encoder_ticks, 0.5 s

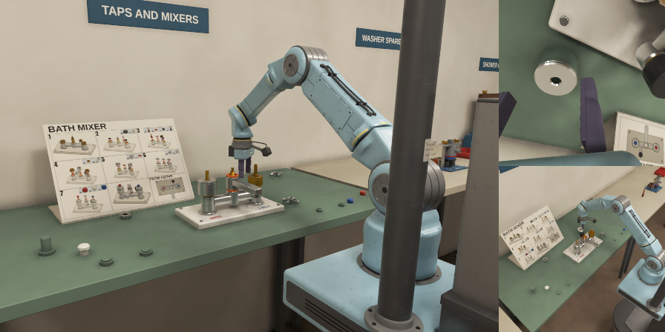R joints 3 48 3 76 -21 66 -56, 677 -16 93, 0 0 -100, -62 78 0, 68. Torso joints 531. Base. Camera -388 697 397, 80 -56 -21, -57 -82 1
2086,2596,2086,2914,1814,2794,1410,68,531,0,0,2048

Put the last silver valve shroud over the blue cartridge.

2085,2623,2086,2882,1811,2799,1404,68,531,0,0,2048
